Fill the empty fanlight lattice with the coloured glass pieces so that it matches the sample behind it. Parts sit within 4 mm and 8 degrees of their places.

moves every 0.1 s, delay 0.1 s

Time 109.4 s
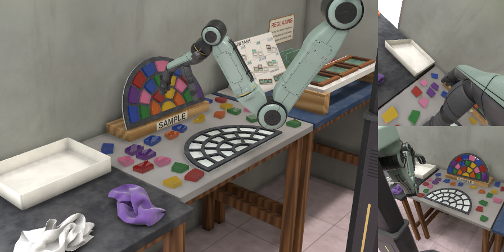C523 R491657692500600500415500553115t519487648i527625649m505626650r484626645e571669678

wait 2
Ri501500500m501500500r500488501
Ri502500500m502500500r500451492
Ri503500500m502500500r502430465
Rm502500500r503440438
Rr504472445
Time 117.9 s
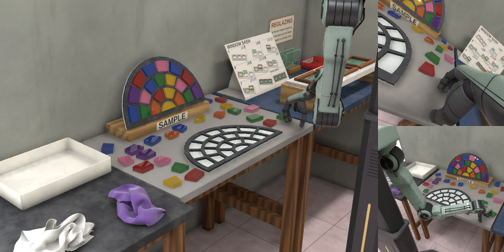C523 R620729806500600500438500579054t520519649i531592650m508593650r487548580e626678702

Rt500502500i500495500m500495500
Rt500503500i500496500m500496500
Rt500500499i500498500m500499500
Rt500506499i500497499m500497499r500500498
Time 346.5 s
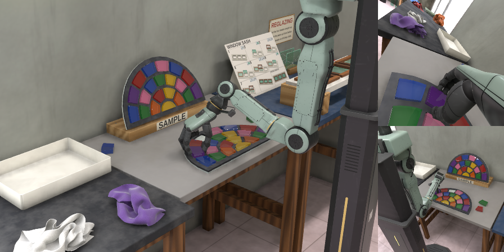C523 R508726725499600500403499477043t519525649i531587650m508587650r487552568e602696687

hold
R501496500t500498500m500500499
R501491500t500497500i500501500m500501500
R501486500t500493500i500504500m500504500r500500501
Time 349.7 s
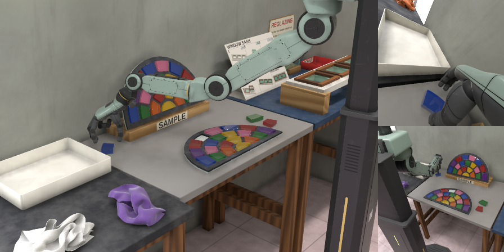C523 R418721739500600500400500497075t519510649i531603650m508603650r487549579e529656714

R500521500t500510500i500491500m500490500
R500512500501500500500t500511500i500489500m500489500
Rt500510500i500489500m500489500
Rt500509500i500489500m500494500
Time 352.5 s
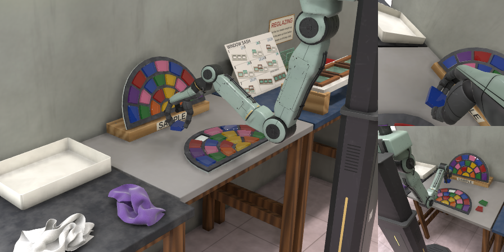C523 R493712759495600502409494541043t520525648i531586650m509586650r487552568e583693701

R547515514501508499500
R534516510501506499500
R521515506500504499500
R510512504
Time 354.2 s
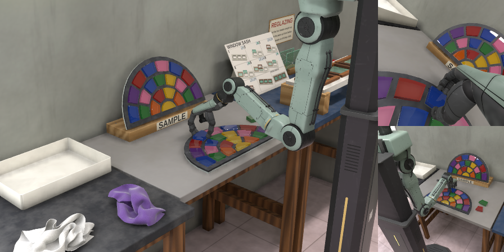C523 R514726764497600501415497552043t520525648i531586650m509586650r487552568e599696692

hold
hold
R500501499t500510499i500495499m499495499
R500502499t500503500i500498500m500498500
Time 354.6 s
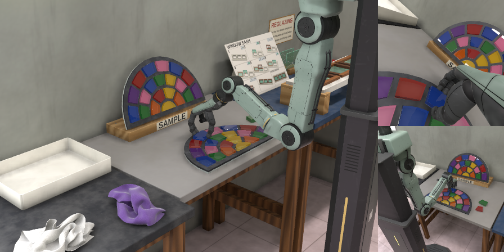C523 R514726764499600500415499552043t520525648i531586650m509586650r487552568e598696692

Rt500499500i500501500m501500500
Rm500500499
R501496500t500498500m500500499
R501490500i500501500m500500499
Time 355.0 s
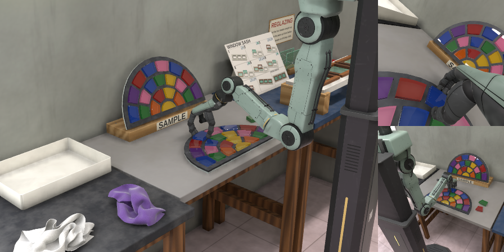C523 R514726764499600500415500552045t520524648i531588650m509588650r487552568e598696692

R501485500t500496500i500503500m500503500
R501482500t500493500i500507500m500507500r500499503
R502477503t500491500i500509500m500510500r500498507
R504472506t500489500i500511500m500511500r500497508
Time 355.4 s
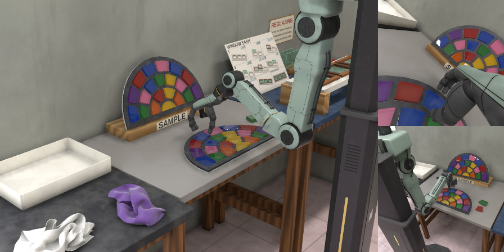C523 R514719764499600500415499552055t520518648i531593650m509593650r487551569e597696693

R507465509t500489500i500511500m500511500r500498507
R510459512500499499500t500490500i500510499m499510500r500499505
R511461512
R510467511i500503500r500500502
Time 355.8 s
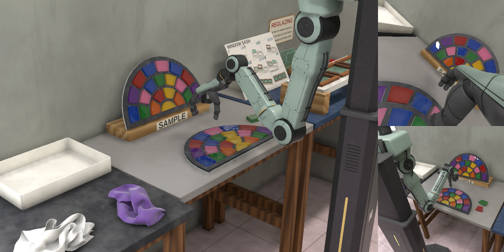C523 R518703768499600501414499552081t519506649i531606650m508606650r487548578e592695700

R506476508m500501500
R504485505
R502494502
hold
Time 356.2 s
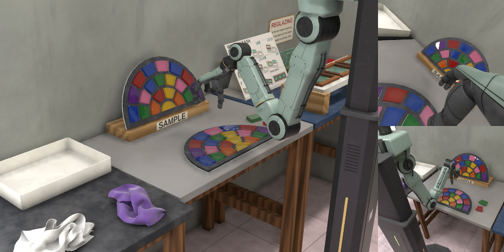C523 R521694771499600500414499552085t519504648i531608650m508608650r487548580e588693707

R500500500
hold
hold
hold
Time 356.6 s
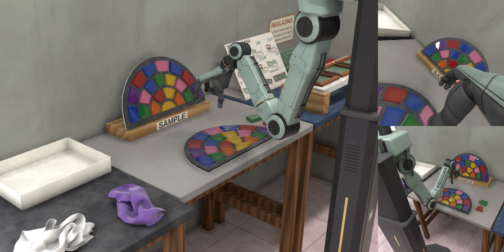C523 R521694771500600500414500551085t519504648i531608650m508608650r487548580e588693707

hold
hold
hold
hold
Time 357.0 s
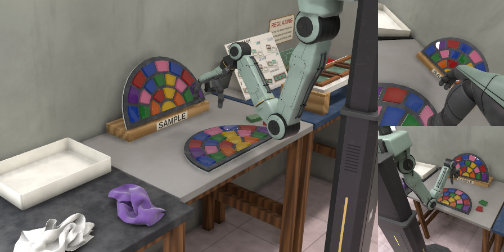C523 R521694771500600500414500552085t519504648i531608650m508608650r487548580e588693707

done
